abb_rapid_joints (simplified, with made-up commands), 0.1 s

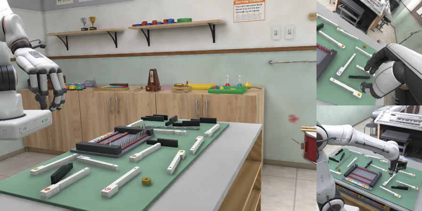R joints 45 -8 128 23 33 -56, 452 -288 231, 1 0 -100, 93 -36 1, 38, tips 22 36 177, 33 95 178, 9 95 178, -14 57 94, -30 56 85. Torso joints 517. Base. Camera 999 -1211 387, -19 97 -17, 98 18 -4
MoveAbsJ [45.2,-7.9,128.0,22.9,33.1,-55.9], v10, fine, tool0;
g_MoveTo 37.5;
Set_thumb [21.7,36.3,176.5];
Set_index [33.5,95.2,178.1];
Set_middle [8.5,95.0,177.9];
Set_ring [-14.2,57.5,93.6];
Set_little [-30.4,56.0,84.5];
Set_torso [517.0];
Set_base [0.0,0.0,0.0];

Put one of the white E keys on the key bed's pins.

MoveAbsJ [45.2,-8.1,127.6,22.2,33.7,-55.4], v150, fine, tool0;
g_MoveTo 20.6;
Set_thumb [22.7,51.3,172.5];
Set_index [32.5,87.2,176.1];
Set_middle [8.5,87.0,174.9];
Set_ring [-14.2,57.5,89.6];
Set_little [-29.4,56.0,80.5];
Set_torso [499.5];
